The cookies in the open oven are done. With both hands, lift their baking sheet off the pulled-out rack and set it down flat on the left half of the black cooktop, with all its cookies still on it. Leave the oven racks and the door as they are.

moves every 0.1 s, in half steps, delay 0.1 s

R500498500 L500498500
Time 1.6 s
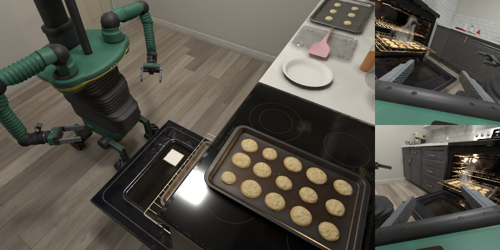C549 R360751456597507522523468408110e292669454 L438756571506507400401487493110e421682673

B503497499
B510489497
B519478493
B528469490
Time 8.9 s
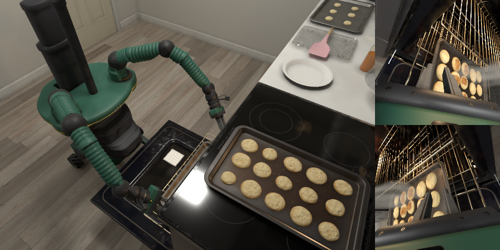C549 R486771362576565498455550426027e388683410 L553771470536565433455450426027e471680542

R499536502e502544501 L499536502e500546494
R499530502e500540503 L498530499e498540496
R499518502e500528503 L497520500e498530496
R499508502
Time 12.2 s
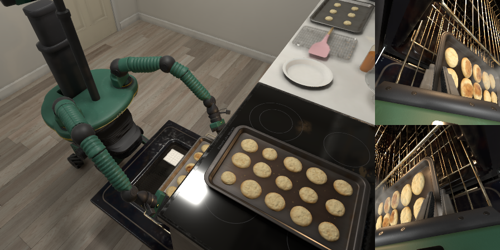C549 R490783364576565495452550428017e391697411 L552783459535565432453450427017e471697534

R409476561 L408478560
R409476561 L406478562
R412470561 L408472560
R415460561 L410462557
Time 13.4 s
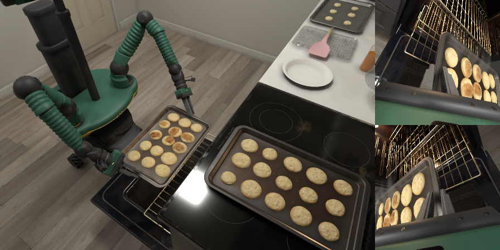C549 R442753398576565495452550428017e349651429 L503753493534565432453449428017e441657579

R461444538 L454442529
R474458527 L466458518
R488476516 L482476505
R498488509 L491488498
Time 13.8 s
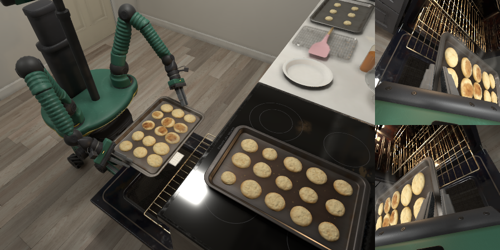C549 R433743404575565495452550428017e347642448 L495743500534566433453450427017e421644569

hold
hold
hold
R503490505 L494490495e502498507
R503484505e500490500 L495482496e500490506
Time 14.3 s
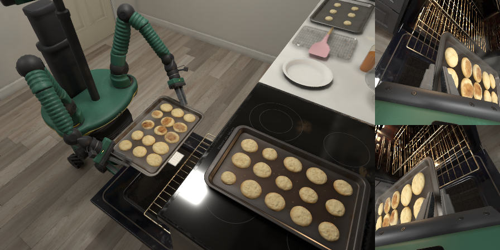C549 R433743404575566495452550428017e348642450 L495743500534566433453450427017e420643567

R503476505e500482500 L497474495e502482501
R502470504e500474500 L495468493e503474500
R502462504e500468500 L495462493e502468501
R502456507e502462501 L495454496e500462500
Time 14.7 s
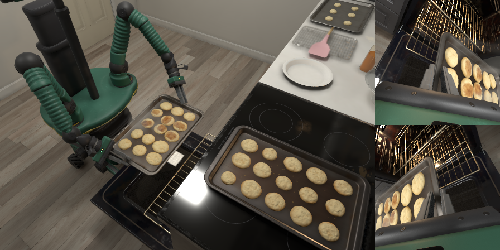C549 R433739404575566495452550428017e347638450 L495739500535566433453450427017e420640568

R502450507e502458504 L495448496e497458497
R503444505e502456510 L495442496e492454491
R503442505e502456510 L495442493e492454491
R503448505e500458503 L497448495498502499500e498458499
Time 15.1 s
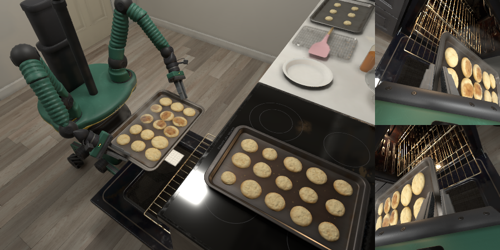C549 R433730404575566495452550428017e348629451 L495730500534566433453450427017e418631567

R503454505e501460498 L497452495e503460503
R503456505e501460498 L497454495e503460503
R502454504e500458500 L495452493e502460501
R500452506e502458501 L494450495e500458500
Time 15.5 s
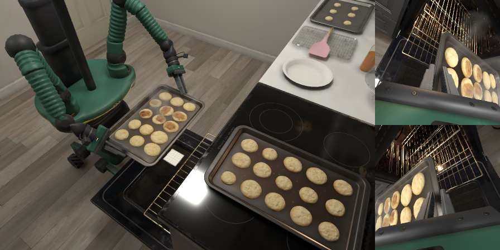C549 R433721404575566495452550428017e348621452 L495721500535566433453450427017e418622566

R502450507e500456503 L495448496e498458499
R503452505e500458500 L497450495e502458501
R503454505e500460497 L497454495e505460504
R503452505e502458501 L497452495e502460501
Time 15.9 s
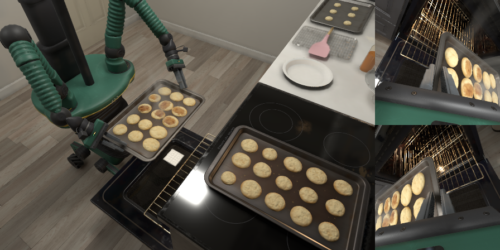C549 R433712404575566495452550428017e348612452 L495712500535566433453450427017e418613566

R502452507e502458501 L495450496e500458500
R502454507e501458498 L495450496e502458501
R500454506e500458497 L494452495e505460504
R502452504e500458500 L495450493e502458501
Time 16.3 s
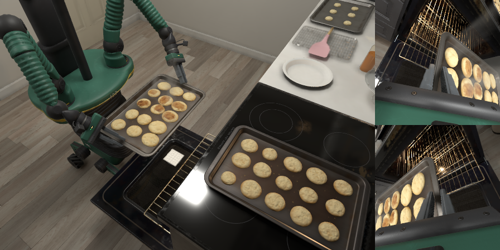C549 R433703404575566495452550428017e348603452 L495703500535566433453450427017e418604566

R503450505e502458501 L497450495e502458501
R503452505e501458498 L497452495e503460503
R502454507e500458497 L495452496e503460503
R502452507e500458500 L495450496e500458500
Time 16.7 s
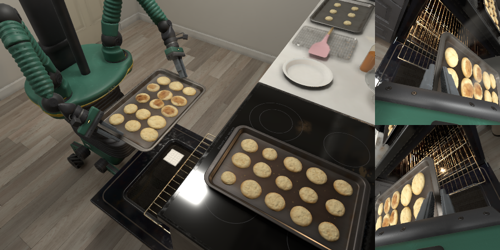C549 R433694404575566495452550428017e348594452 L495694500535566433453450427017e418595566

R502452507e502458501 L494450495e502458501
R503454505e501458498 L495452496e505460504
R503452505e501458498 L497450495e503460503
R502450504e502458501 L495448493e500458500
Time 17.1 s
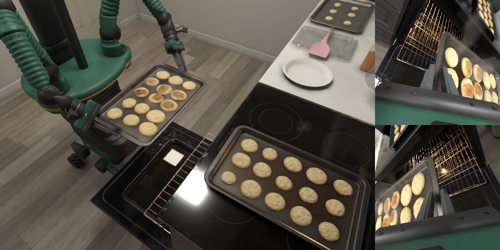C549 R433685404575566495452550428017e348585452 L495685500535566433453450427017e418586566

R500452506e500458500 L494452495e503460503
R502454507e500458497 L495452496e503460503
R502454507e500458497 L495452496e503460503
R502450507e502458501 L497450495e500458500
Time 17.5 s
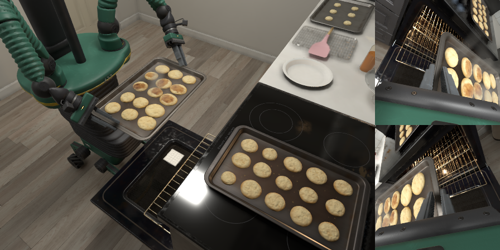C549 R433676404575566495452550428017e348576452 L495676500535566433453450427017e418577566

R500452506e502458501 L494452495e503460503
R502454507e501458498 L495452496e503460503
R503452505e501458498 L495450496e502458501
R503452505e501458498 L497450495e502458501
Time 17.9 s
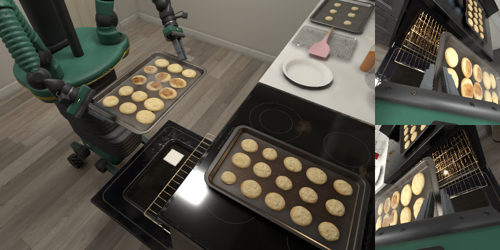C549 R433667404575566495452550428017e348567452 L495668500535566433453450427017e418569566

R500452506e500458497 L494450495e502458501
R500454506e500458497 L494452495e505460504
R502458507e500460494 L495456496e506462508
R502464507e499462489 L495462496e512466513
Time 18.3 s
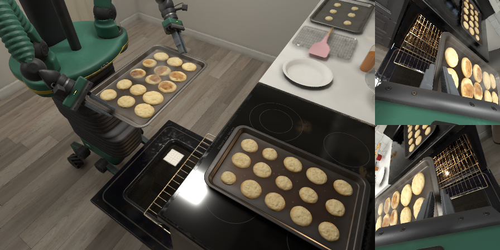C549 R433658404575566495452550428017e348558452 L495659500535566433453450427017e418560566

R502470507e501470490 L495468496e511472512
R502478504e501482493 L494476495e509484508
R500486506e500494497
hold
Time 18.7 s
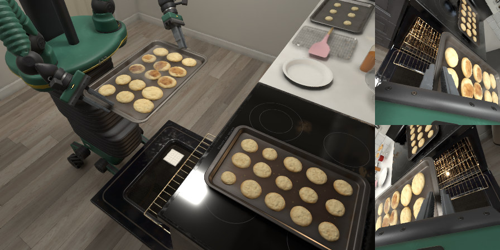C549 R433653404575566495452550428017e347552450 L495654500535566433453451427017e420554568

R502492507 L495490496
hold
hold
hold
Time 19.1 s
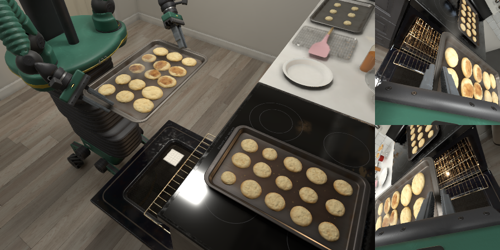C549 R433653404575566495452550428017e347552450 L495653500535566433453450427017e420553568

B499502499
B498507495
L495492496 B495514489
B492521484
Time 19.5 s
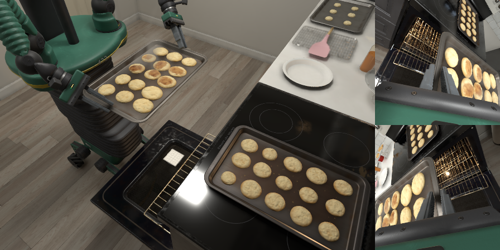C549 R433653404575566495452550428017e347552451 L495653500534566433453451427017e420553569

B490528480
B488535475
B486540471
B484545467
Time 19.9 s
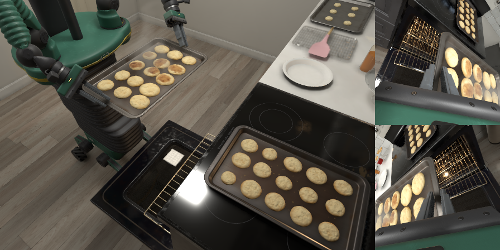C549 R428653412575566490447550431017e346551465 L496653503530566431448451430017e427554578

B482551463
B481555460
B481559457
B480562455
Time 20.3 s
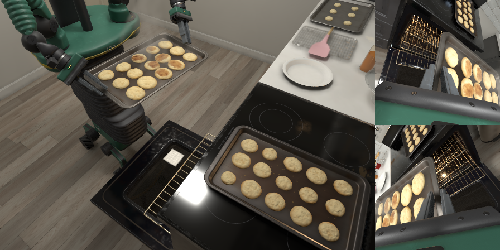C549 R422653428573566482440550438017e346551489 L500653511522566428441451436017e439554593

B478564453
B478566452
B478567452
B478566452
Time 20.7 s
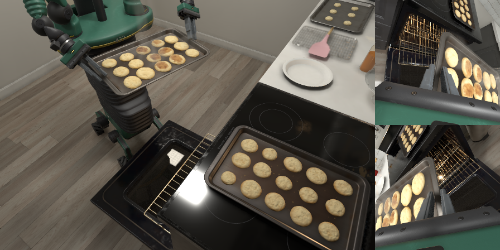C549 R417653449570566471431550447017e350552520 L506653520512566426432451446017e457554609

B478565452
B479564453
B480562455
B480559457
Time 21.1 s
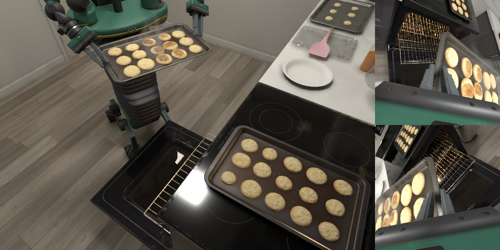C549 R414653471565566461424550458017e359552550 L513653527500566425425450456017e477554623

B481555460
B483551463
B484546467
B486540471
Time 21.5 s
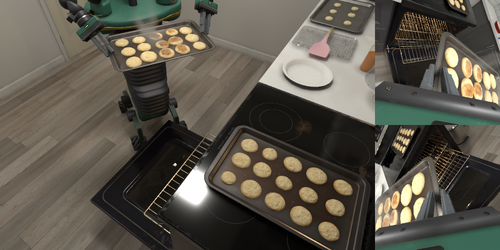C549 R415653489559566453419549467017e370552575 L520653533491566425420450466017e497554632

B488534475
B490527480
B493521485
B495514489
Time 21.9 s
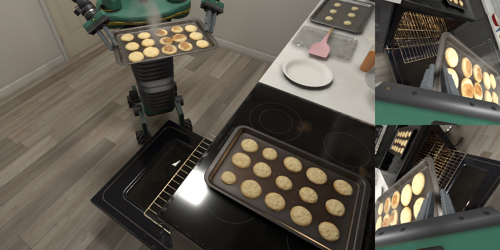C549 R417653501555566449417549474017e378552590 L525653537485566426418450472017e509553637

B497507494
B500503497
B502507495
B503514489
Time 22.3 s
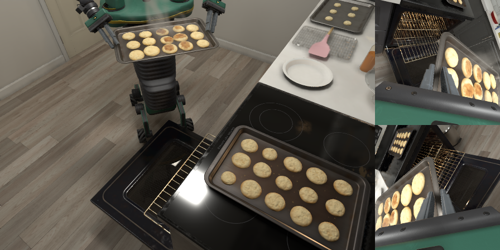C549 R417653504554566448417550476017e380552594 L526653537483566427417450474017e512553637

B504521483
B506528478
B507535473
B509541468
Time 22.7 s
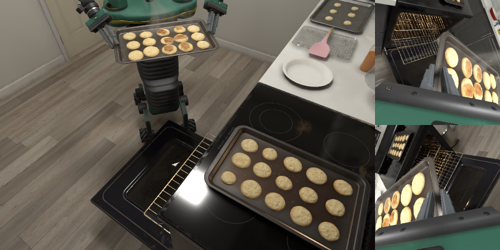C549 R418653505552565445416550480017e387552597 L528653533480566428416451478017e521554634

B510546463
B511550459
B513554455
B514559452
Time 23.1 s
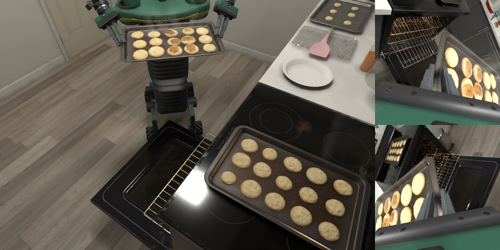C549 R425653509545566440414550489017e404552604 L537653524472566430414450488017e541554626

B514563449
B515565447
B516567446
B517568445
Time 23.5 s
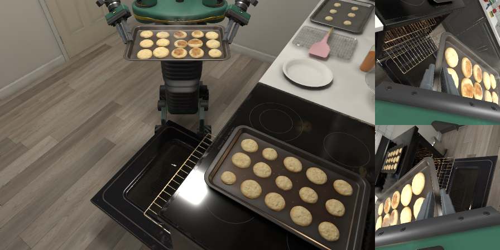C549 R432653513535565433413550503017e426552610 L546653511461566435413451501017e565554611

B517569444
B516568444
B516567445
B516566447
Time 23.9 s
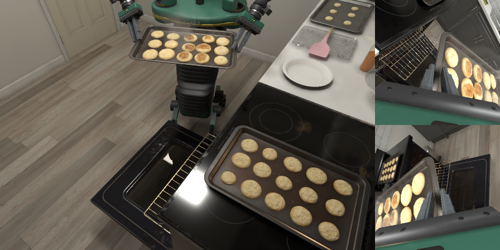C549 R442653516523566428415550518017e452552613 L554653494451566443415450516017e589554589

B515564449
B514560451
B513556454
B512552458
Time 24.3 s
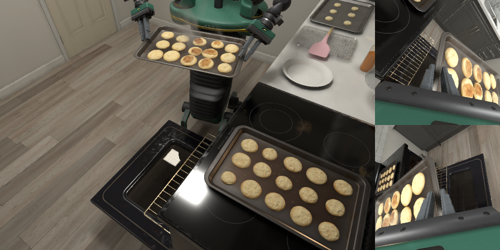C549 R452653517511566425419550531017e477552611 L558653477442566452418450530017e608553566

B510547462
B509542466
B508536471
B506529476
